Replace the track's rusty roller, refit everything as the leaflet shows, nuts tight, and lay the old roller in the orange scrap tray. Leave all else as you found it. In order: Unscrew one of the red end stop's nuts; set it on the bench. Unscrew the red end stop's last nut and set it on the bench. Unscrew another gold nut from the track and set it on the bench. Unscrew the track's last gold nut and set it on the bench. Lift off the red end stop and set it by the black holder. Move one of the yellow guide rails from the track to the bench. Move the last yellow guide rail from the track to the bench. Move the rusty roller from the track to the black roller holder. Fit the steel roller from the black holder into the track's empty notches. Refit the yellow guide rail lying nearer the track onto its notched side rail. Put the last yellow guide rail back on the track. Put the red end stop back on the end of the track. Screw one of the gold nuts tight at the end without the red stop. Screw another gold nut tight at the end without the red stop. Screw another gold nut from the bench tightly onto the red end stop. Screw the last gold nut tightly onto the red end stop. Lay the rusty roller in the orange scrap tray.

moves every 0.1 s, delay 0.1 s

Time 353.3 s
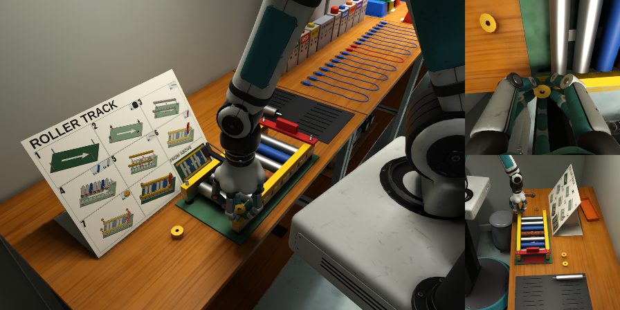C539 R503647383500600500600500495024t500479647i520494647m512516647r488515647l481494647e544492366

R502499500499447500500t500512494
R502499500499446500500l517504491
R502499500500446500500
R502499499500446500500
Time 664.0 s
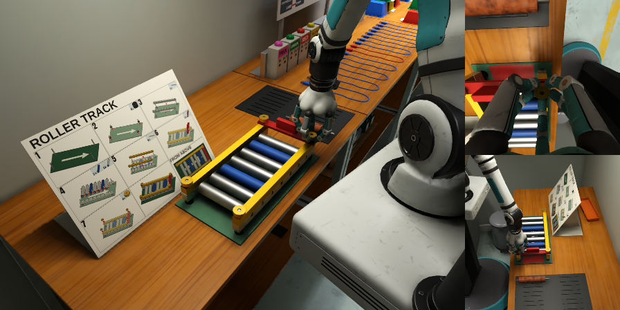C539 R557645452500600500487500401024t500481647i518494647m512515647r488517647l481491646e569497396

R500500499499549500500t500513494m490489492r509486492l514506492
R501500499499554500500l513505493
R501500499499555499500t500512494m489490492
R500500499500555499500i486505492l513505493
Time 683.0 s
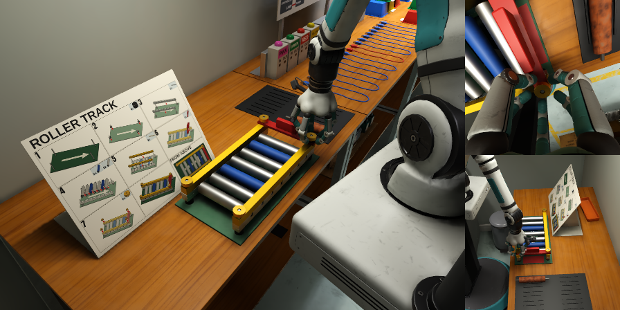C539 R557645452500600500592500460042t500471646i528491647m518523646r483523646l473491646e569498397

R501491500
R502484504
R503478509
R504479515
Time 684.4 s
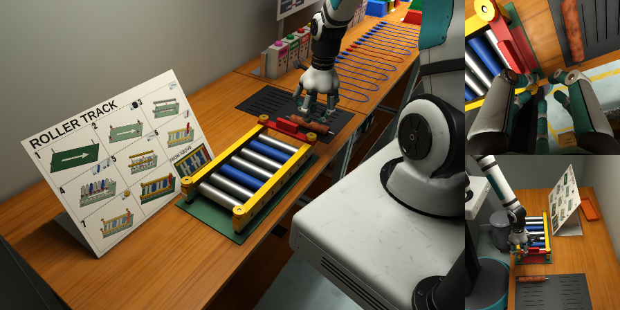C539 R559634462500600500592500460049t500467648i532489648m519526648r481526648l468489648e571496394

Rt500448497i571477483m528540499r470542498l429477483
Ri554483478m523532495r477531494l445482478
Rt500480494r488517494
Ri510497491l488496490
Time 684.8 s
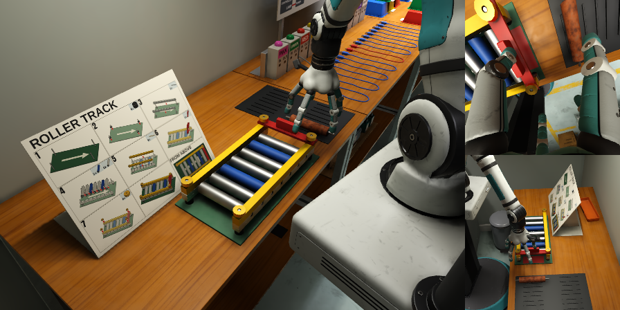C539 R559634462500600500592500460155t500413648i606466635m549568649r450568649l396466636e571496394

Ri506498494l495498495
Rt500500501i504498496l497499497
Rt500505500i504498496m499499499r501499500
R501500503500495500500t500511500m497497499r503496500
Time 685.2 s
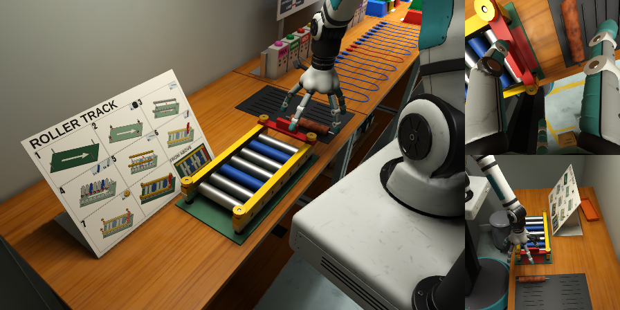C539 R559634462500600500592500460158t500409647i609465633m553572647r447573646l388463630e571496394

R502501508500489500500t500512499m496494499r505493500
R504502515500480500500t500510500m495493500r506492500
R506503521500472500500t500508500m494492500r506492500
R507504525500467500500t500506500m494491500r506491500
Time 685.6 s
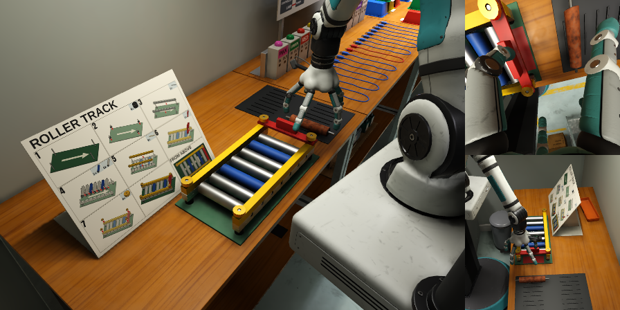C539 R560635467500600500598500481142t500423647i610464632m547565647r453564647l387463629e571498399

R507505526500466500500t500505500i503499497m493491500r507491500
R506504527500466500500t500504500m493491500r507491500
R506504526500465500500t500505500m493491500r507491500
R506504526501465501500t500506500m493490500r507491500
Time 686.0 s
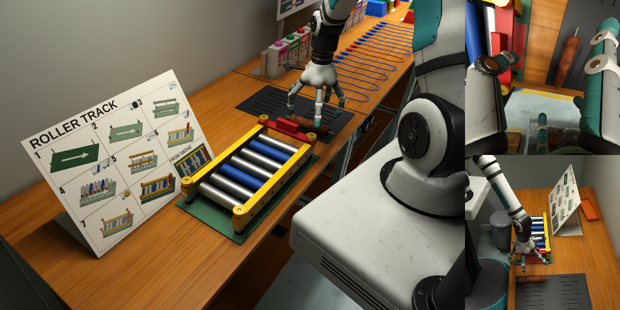C539 R562637478500600500595500531120t500430647i610464632m539555647r461554647l387463629e572504407

R507506526501465501500t500507500m493490500r507490500
R507513524500468500500t500508500m493490500r507490500
R505521520500473499500t500508500m493490500r507490500
R502527512501484500500t500508500m493490500r507490500
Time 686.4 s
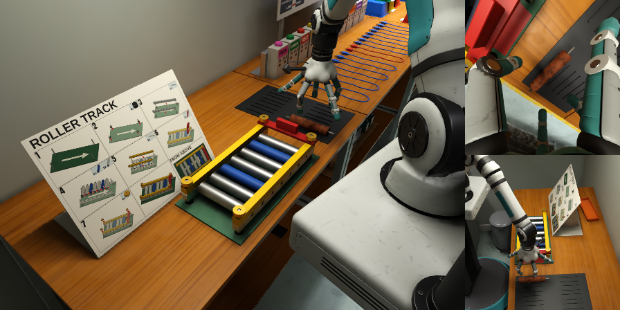C539 R565642489500600499569501572096t500439647i610464632m531543647r469543647l387463629e572512416

R501529504501494500500t500508500m493490500r507490500
R501524500t500509500m493490500r507490500
R500516499t500510500m493490500r507490500
R500507499t500511500m493490500r507490500
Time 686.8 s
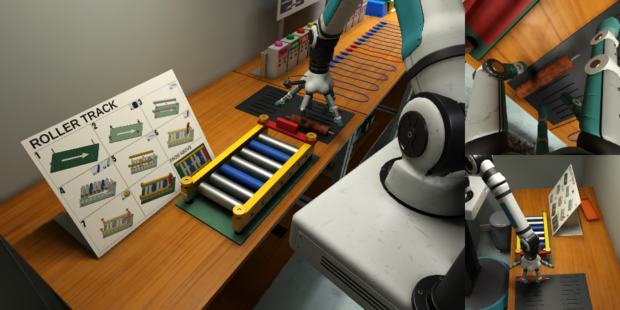C539 R565653492500600500562500579071t500449647i610464632m523532647r477532647l387463629e572518421

Rt500511500m497496500r503495500
Rt500511500m497496500r503495500
Rt500511500m498497500
Rt500511500
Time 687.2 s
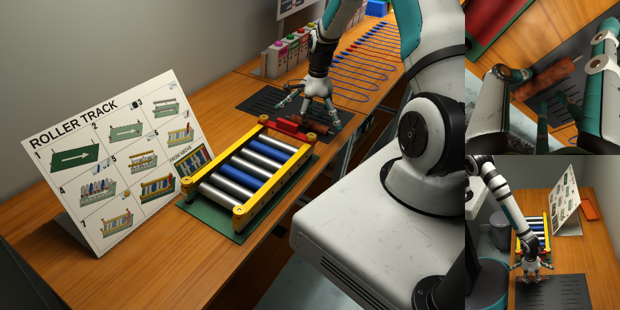C539 R565654492500600500562500579050t500462647i610464632m518525647r482524647l387463629e572518421

Rt500504498m497496498r503496498l501501501
Rt500501500m499499500r501500500l499500500
Rt500502500
Rt500504499m498498499r502498499l501500501
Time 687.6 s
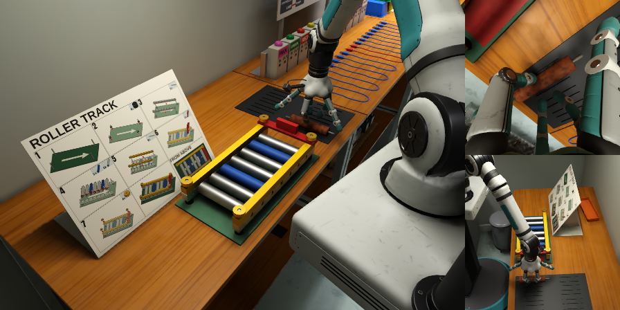C539 R565654492500600500562500579041t500469646i610464632m516522646r484522646l387463629e572518421

Rt500500501m500501500r499501500l501500500
Rt500501500
Rt500500501i504499496m501501501l498499498
Rl498499498
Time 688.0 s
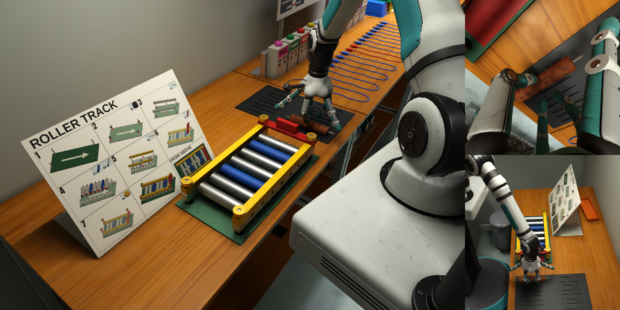C539 R565654492500600500562500579040t500471646i610464632m516522646r484522646l390464632e572518421

R501503499500499500500
R501508499l498500498
R501512500
R500513500
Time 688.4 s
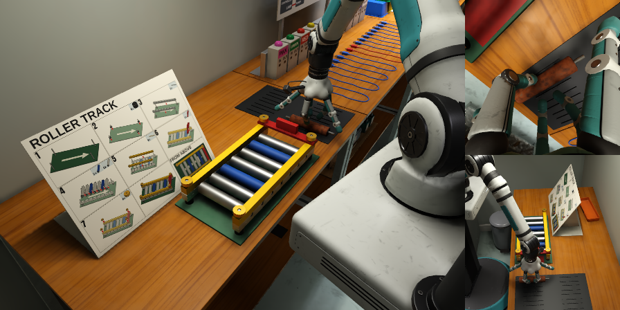C539 R565657492500600500561500579040t500472647i610464631m516523647r483523646l388463630e572520422

R500511499
R500509499
R500505499
hold
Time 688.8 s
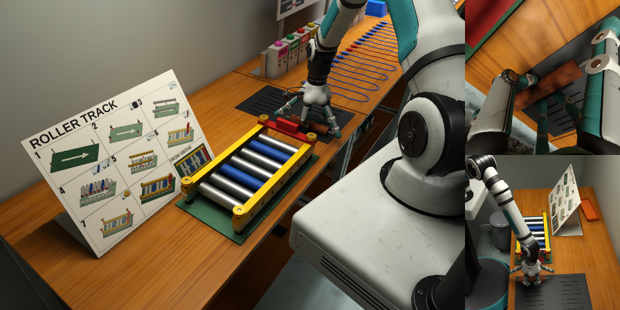C539 R565662492500600500561500579040t500472647i611464631m516523647r483523646l387464629e572523424

hold
Rt500501500i502499498m499499500r500499500
Rt500505500m497496500r502497500
Rm497495500r503496500
Rt500505500m497495500
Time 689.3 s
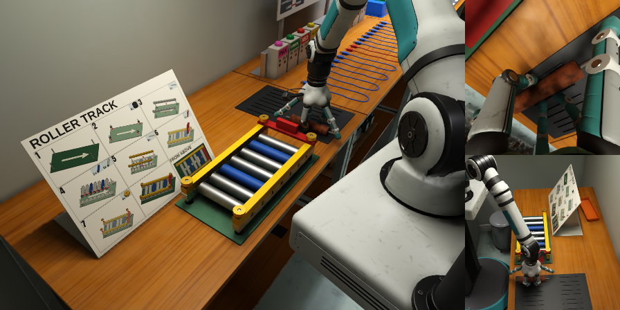C539 R565662492500600500561500579036t500474647i611464631m515521647r484521647l387464629e572523424

Rt500500499m500499500r503496500
Rt500511495i501500499m494491495r505493496l502500502
Rt500525485i498501501m487481487r512483488l506502505
Rt500535475i495502504m481473478r518475480
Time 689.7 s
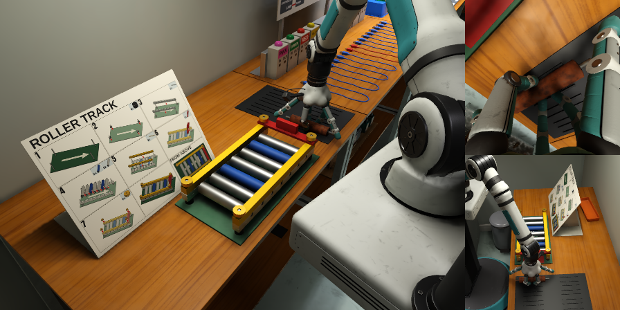C539 R565662492500600500561500579028t500477646i608465633m511518646r489518645l390464632e572523424

Rt500535475i494502505r516475481l506502505
Ri495502504m486473480r513475482l506502505
Rm489473481r510475483l506502505
Ri499500501l506502504
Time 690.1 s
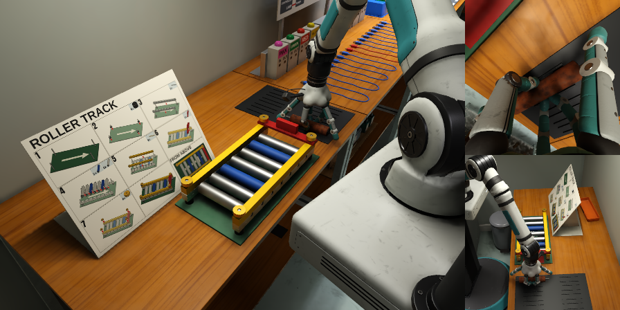C539 R565662492500600500561500579026t500478646i600468640m508518645r491518644l396466637e572523424

R500497499m490472481r509474483l506502504
Rt500534475l507502504
R500498499l507502504
Ri499500500m491472481r508474483l507502504
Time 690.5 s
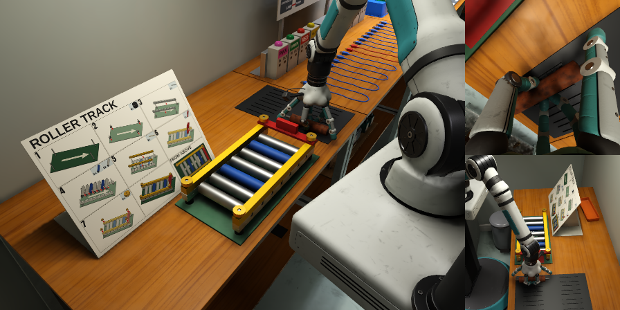C539 R565662492500600500561500579026t500477646i600467640m509518645r491518644l404469642e572523424

Rm491471481l506502503
R500497499i499501501m492471482
R500493499i496502503r507473483l503501501
R500487499
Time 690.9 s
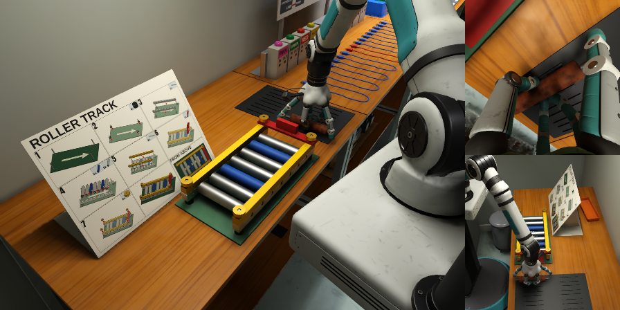C539 R565660492500600500561500579026t500477646i598468641m509518645r491518644l410471645e572522424

R500481499i499500500m493471482r506473484
R501478499
R501481499i501500499m494471482r505473484
R500486499i497501502
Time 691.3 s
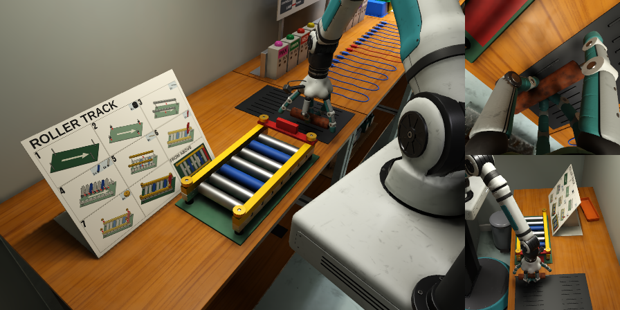C539 R565653492500600500561500579026t500477646i597468641m509518645r490518644l411471645e572518420

R500493499
Ri496501502m495471483r504473485
Ri499500500m496470483
hold
R500497499i498501501m497470483r503473485
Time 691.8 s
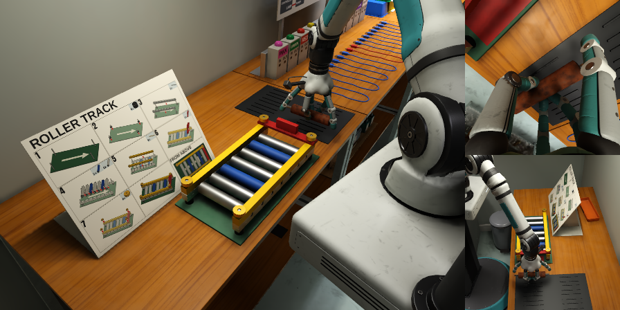C539 R565652492500600500561500579026t500477646i593470643m509517645r490517644l411471645e572517420

R500492499e500493500
R500484499e500485500
R500476499t500535474i498501501m498470483r502473485e500479499
R500472499e500476497
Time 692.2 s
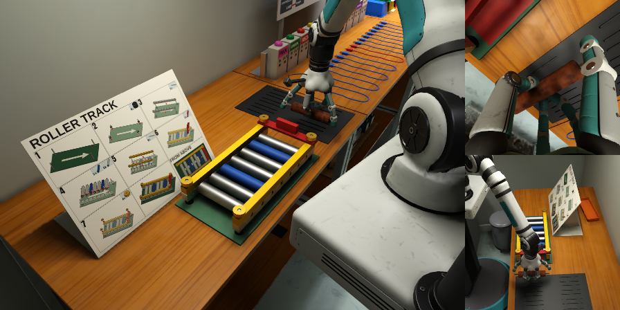C539 R565647492500600500561500579026t500477646i592470644m509517645r490517644l411471645e572512420

R500474499r501473486e500477498
R500478499e500479500
R501479499i499500500m499470483r500473486e500480501
R501479499e500480501
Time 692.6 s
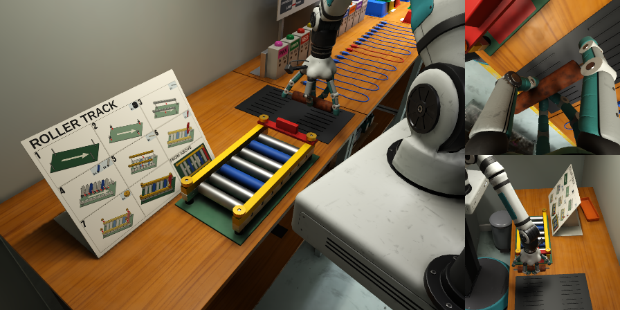C539 R565636492500600500561500579026t500477646i590471645m510517645r490517645l411471645e572502419

R500483499e500482502
R500491499i499500500m500470484r499473486e500490503
hold
Rm501470484r498473487
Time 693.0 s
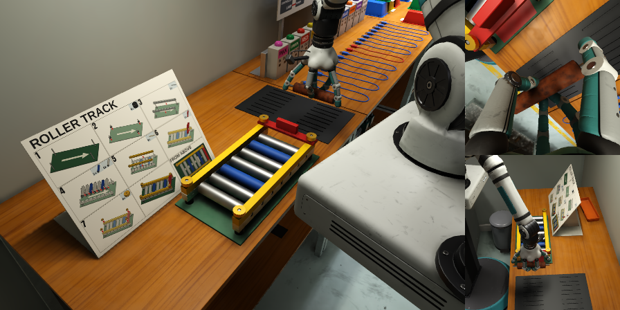C539 R565632492500600500561500579026t500477646i589471645m510517645r490517645l411471645e572497420

hold
R500497498
Rm502469484r497473487
B505505500
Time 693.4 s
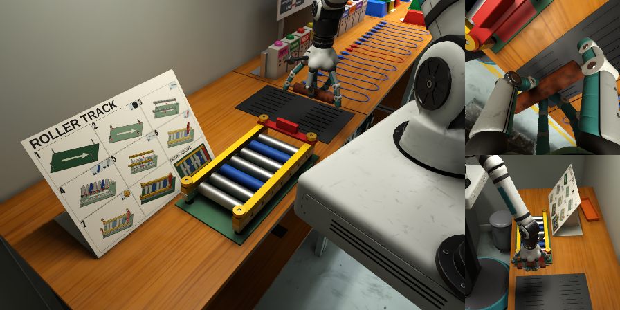C539 R565632492500600500561500579026t500477646i589471645m510517645r490517645l411471645e572497420

B516514500
Rm503469484r496472487 B528524500
B535530500
B536531501
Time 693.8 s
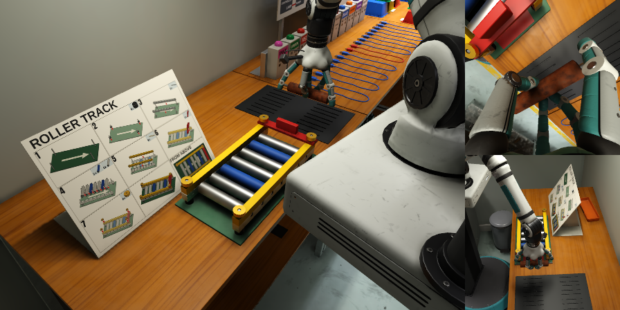C539 R552632494500600500561500579026t500477646i589471645m510517645r490517645l411471645e559497422

Rt500535473m504469484r495472487 B531527501
R504498499 B521518500
B509507500
hold
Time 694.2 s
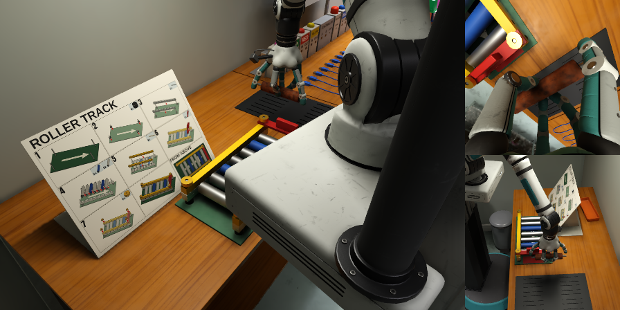C539 R538632496501600500561500579026t500476646i589471645m510517645r490517645l411471645e546497423

R504499500500500501500
hold
hold
hold
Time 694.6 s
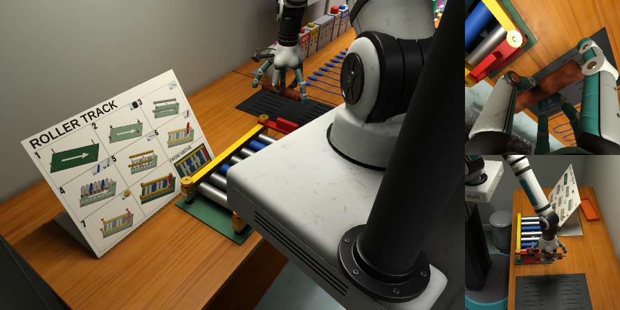C539 R540632496500600500561500579026t500476646i589471645m510517645r490517645l411471645e547497424

hold
Rt500536473m504470485r494473487
hold
hold
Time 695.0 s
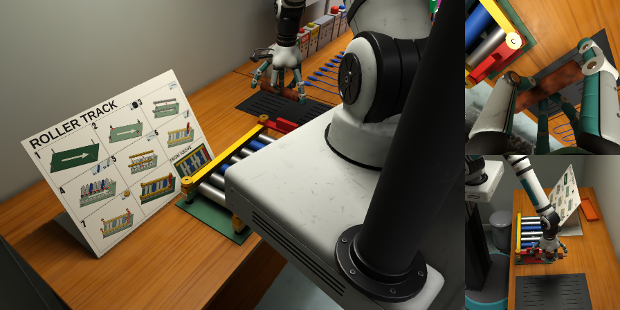C539 R539632496500600500561500579026t500476646i589471645m510517645r489517645l411471645e547497424

R494500500500498500500
R486501501500496500500
R473504503500492500500
R462506505500489500500
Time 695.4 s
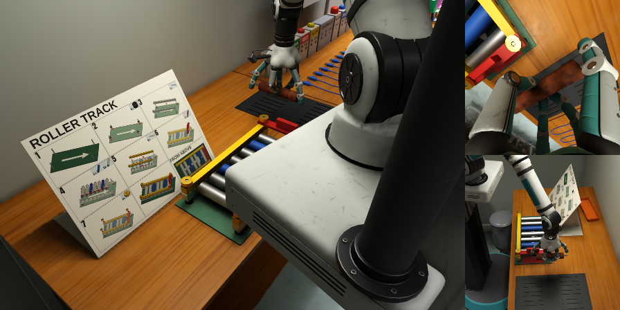C539 R535633496500600500558500582026t500476646i589471645m510517645r489517645l411471645e544499425

R452508507500486500500
R448508508501485500500
R447508507501484501500
R447508507500484501500
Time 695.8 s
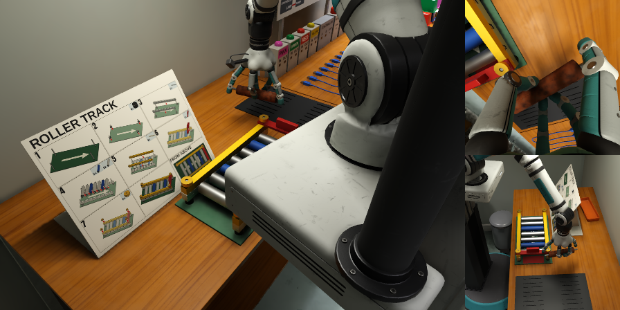C539 R515637500501600500539500592026t500476646i589471645m510517645r489517645l411471645e533506427

R447508508500484500500
R447509508500484500500
R447509506500484501500
R447508505501484501500
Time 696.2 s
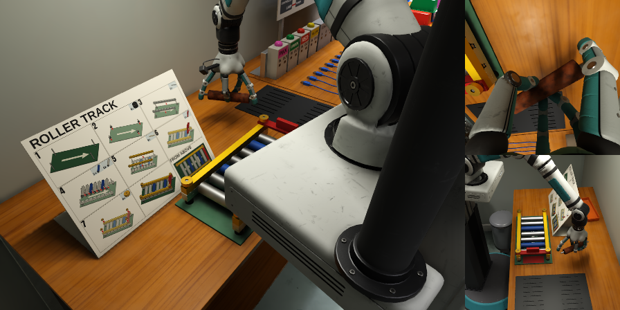C539 R491641503501600499516501599026t500476646i589471645m510517645r489517645l411471645e521517429

R447507501501484501500
R447507497500483501500
R447506492500483501500
R448504487501482500500
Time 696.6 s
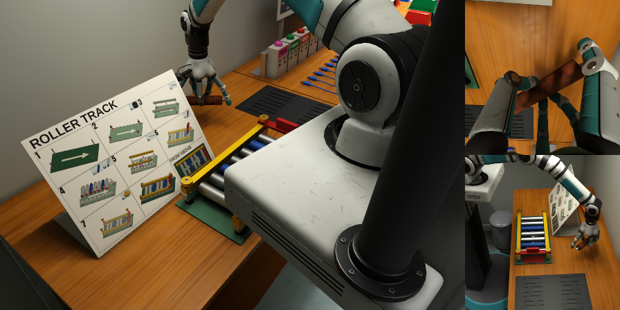C539 R468645503500600499491501600026t500476646i589471645m510517645r489517645l411471645e510528428

R450502480501482500500
R452502475500482501500
R455501471500483501500
R457499467500483501500
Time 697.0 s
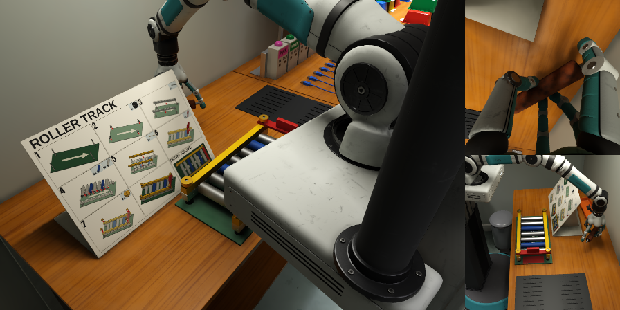C539 R447647494500600500465500594026t500476646i589471645m510517645r489517645l411471645e500533423

R462498464500484500500
R466497464500486500500
R469496465500487501500t500537472r493473488
R471496465500487501500
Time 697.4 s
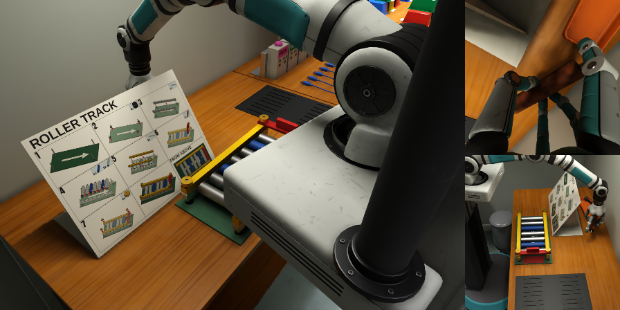C539 R430646479501600500445500584026t500476646i589471645m510517645r489517645l411471645e492532415

R472496466500487500500
R473497466499487500500
R472497466499487500500
R472497466500488500500
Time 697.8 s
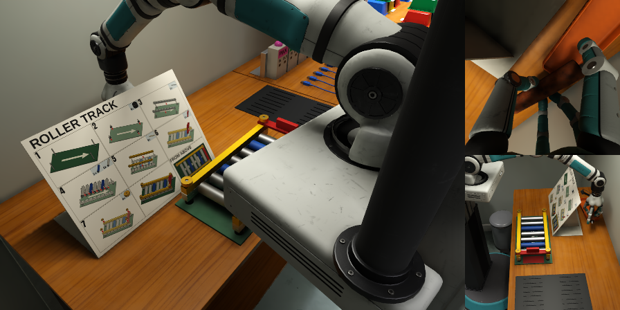C539 R417646464500600500430500571026t500476646i589471645m510517645r489517645l411471645e486531408

R472496466500488501500
R472496466500487501500
R473498467500488500500
R476501470500489500500
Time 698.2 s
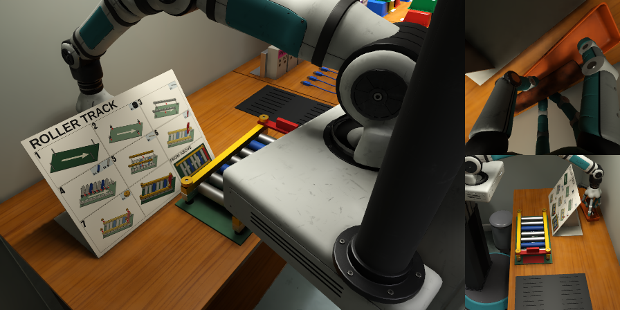C539 R405645449500600500418500557026t500476646i589471645m510517645r489517645l411471645e480533400

R485505480499492501500
R494508491
R499505498
R501502500500500500500
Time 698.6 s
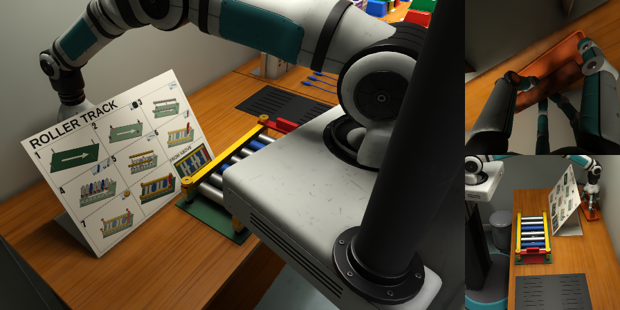C539 R399648442500600500413500549026t500476646i589471645m510517645r489517645l411471645e478537398

R502499500
hold
hold
hold
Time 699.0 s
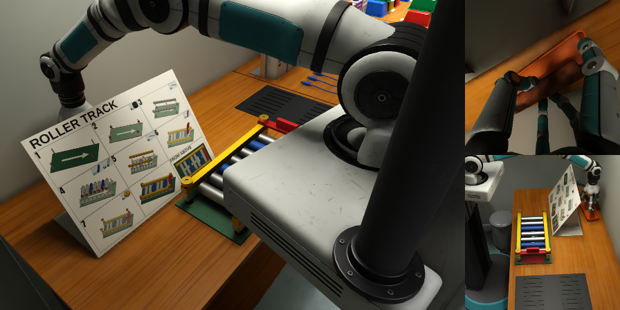C539 R399648442500600500413500549026t500476646i589471645m510517645r489517645l411471645e478537398

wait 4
R503498500
Rt500537471m505471486
hold
hold
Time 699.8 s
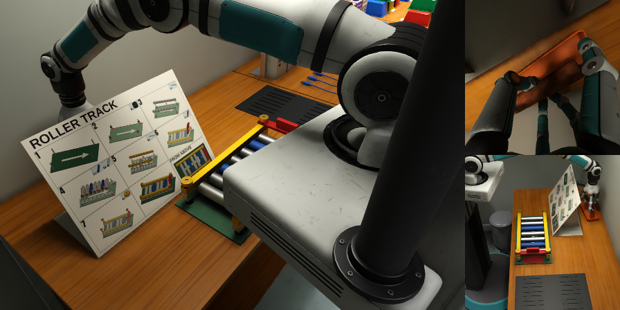C539 R399648442500600500413500549026t500476646i589471645m510517645r489517645l411471645e478537398

R501503500
R501509501
R501517501
R501521501
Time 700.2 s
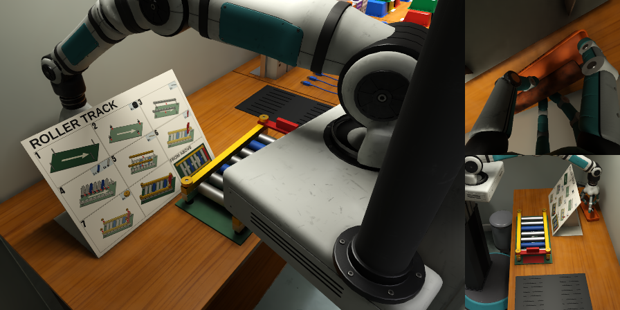C539 R399651443500600500413500549026t500476646i589471645m510517645r489517645l411471645e477541399

R502519500
R502514500
R502509500
R502507499
